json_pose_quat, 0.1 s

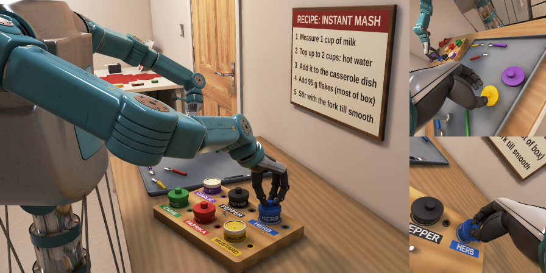R 549 -63 83, 0 1 -100, 90 43 1, 9, tips 16 36 124, 24 58 125, 7 61 125. L 355 510 59, 0 0 -100, 8 100 0, 28, tips 15 -25 124, 24 -68 125, 6 -68 125. Base. Camera 394 -923 530, 1 95 -31, 100 -2 -5
{"right": {"position": [0.549, -0.063, 0.083], "rotation": [0.000, -0.535, -0.845, -0.005], "gripper": 0.009, "thumb": [0.016, 0.036, 0.124], "index": [0.024, 0.058, 0.125], "middle": [0.007, 0.061, 0.125]}, "left": {"position": [0.355, 0.510, 0.059], "rotation": [0.001, 0.040, 0.999, 0.001], "gripper": 0.028, "thumb": [0.015, -0.025, 0.124], "index": [0.024, -0.068, 0.125], "middle": [0.006, -0.068, 0.125]}, "base": [0.000, 0.000, 0.000]}

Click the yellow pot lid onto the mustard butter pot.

{"right": {"position": [0.549, -0.063, 0.079], "gripper": 0.000, "thumb": [0.017, 0.053, 0.118], "index": [0.022, 0.051, 0.123], "middle": [0.006, 0.051, 0.121]}, "left": {"position": [0.354, 0.509, 0.041], "rotation": [0.001, 0.036, 0.999, 0.001], "index": [0.024, -0.069, 0.125]}}
